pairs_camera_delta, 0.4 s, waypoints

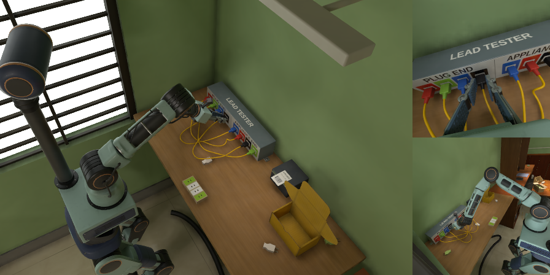R 70 -98 1808, 65 13 74, 50 66 -56, 26. Base. Camera 1378, 1 -64 -76

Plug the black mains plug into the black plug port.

position x=+2 y=+1 z=+3 rotation rx=+0.3 ry=-0.2 rz=-0.3 grip=-26 | base forward=+1 left=+0 turn_left=-0.1
